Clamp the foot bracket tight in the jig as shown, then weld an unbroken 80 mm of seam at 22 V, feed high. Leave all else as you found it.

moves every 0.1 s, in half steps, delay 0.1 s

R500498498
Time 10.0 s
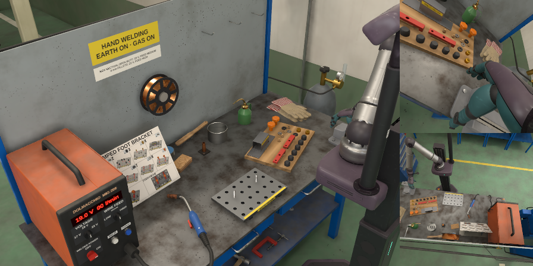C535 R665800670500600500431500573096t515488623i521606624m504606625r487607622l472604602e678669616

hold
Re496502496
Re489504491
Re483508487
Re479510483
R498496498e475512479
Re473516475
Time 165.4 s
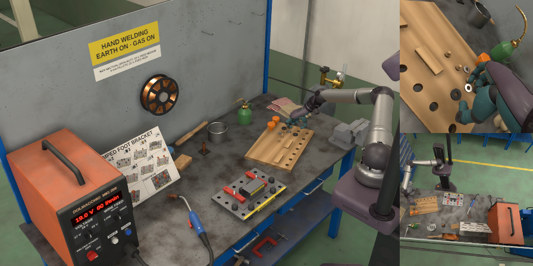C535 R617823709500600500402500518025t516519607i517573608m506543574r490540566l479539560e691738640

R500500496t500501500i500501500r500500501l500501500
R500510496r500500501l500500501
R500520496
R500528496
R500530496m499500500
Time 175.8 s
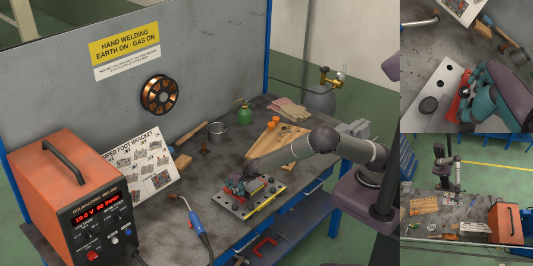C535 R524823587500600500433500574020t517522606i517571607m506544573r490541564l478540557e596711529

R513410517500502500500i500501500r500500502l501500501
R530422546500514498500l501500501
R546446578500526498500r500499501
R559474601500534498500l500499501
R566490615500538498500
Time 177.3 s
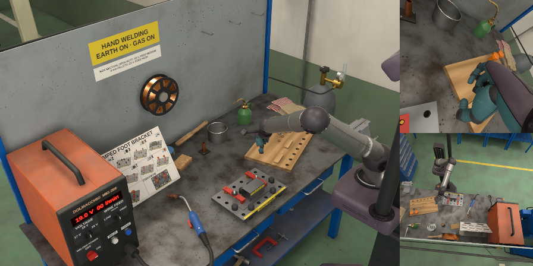C535 R560807647505600498493502600020t517522606i517572607m506544574r490540566l478539559e593706552

R572498618500538498500
R572498618500538498500
R572498620500538498500
R570500621500538498500
R570498621502538498500
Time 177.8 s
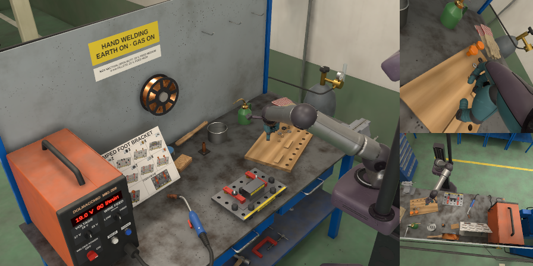C535 R574808673506600496522503597020t517522606i517572607m506544574r490540566l478539559e588713569

R572498618502538496500
R572498618502538496500
R572500618500538498500e508566608
R572500618500538498500
R572500618500538498500
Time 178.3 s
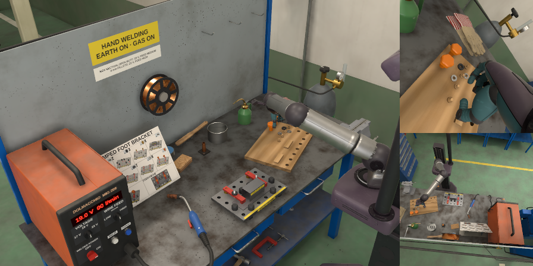C535 R590807699507600495549501587020t517522606i517572607m506544574r490540566l478539559e587725591

R568508617500540498500
R566522609502540498500
R552550583502530498500
R537572556
R520574529500506500500
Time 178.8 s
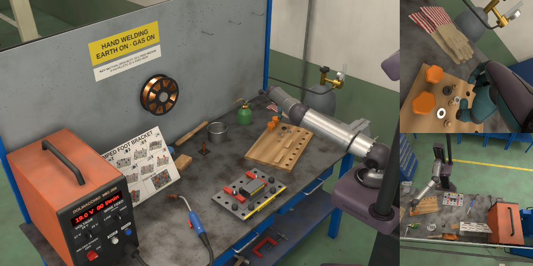C535 R603813722507599493571500571021t517522606i517572607m506544574r490540566l478539559e597742616

R509562512
R504538502
hold
hold
hold
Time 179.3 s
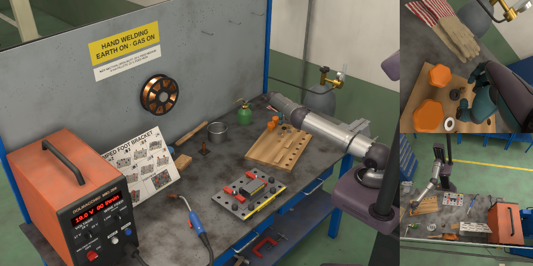C535 R604823724507599492572500570021t517522606i517572607m506544574r490540566l478539559e600750622

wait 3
R500498498
hold
hold
R502510498
R502522498
R502530498
R500530498
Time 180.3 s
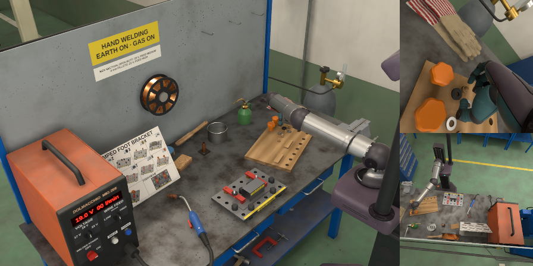C535 R604826724507599493572500570021t517522606i517572607m506544574r490540566l478539559e600751622

R502528498
R502528498
R502526498
R502524498
R502518498
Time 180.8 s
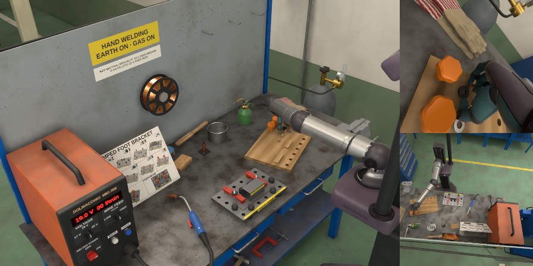C535 R604832724507599493572500570021t517522606i517572607m506544574r490540566l478539559e600755623

hold
hold
R502498500t501505500i501496501
hold
Ri500495501
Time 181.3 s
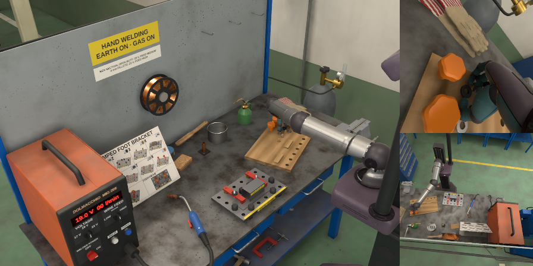C535 R604834724507599493572500570017t517525606i517570608m506544574r490540566l478539559e601756623

Rt500502500i500495500
Ri500495500
Rt499498499i500499499
Rt500501499i501498499m500500499r500501499l501500499
Rt500504498i501496498m500500497r500500497l501500497
